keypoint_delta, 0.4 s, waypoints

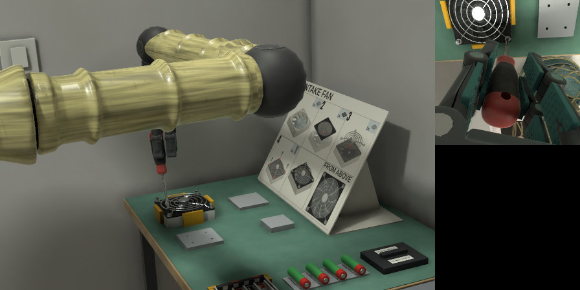R -145 434 1485, 0 100 1, 2 1 -100, 31. Base. Camera 631, -2 28 96, 100 6 0

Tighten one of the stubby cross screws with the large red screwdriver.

R500502498515500460484499535 B500500500
